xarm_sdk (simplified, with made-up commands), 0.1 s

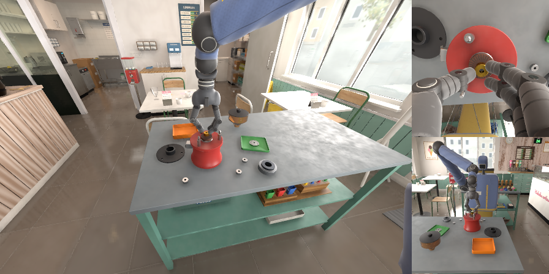R 666 -79 1019, 0 1 -100, -8 -100 -1, 14, tips 0 -19 176, 15 17 178, -15 18 178. Camera 143 -15 1336, 82 -10 -57, -12 -99 0
arm.set_servo_cartesian([665.9, -79.3, 1019.0, -179.7, 0.1, -4.7])
arm.set_gripper_position(79)
arm.move_thumb(0.0, -19.0, 176.3)
arm.move_index(15.2, 17.4, 178.3)
arm.move_middle(-15.2, 17.8, 178.0)

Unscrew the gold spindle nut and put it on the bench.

arm.set_servo_cartesian([666.9, -79.2, 1018.8, -180.1, 0.1, -28.2])
arm.set_gripper_position(81)
arm.move_thumb(0.0, -18.6, 176.4)
arm.move_index(15.2, 17.7, 178.5)
arm.move_middle(-15.2, 17.4, 178.1)
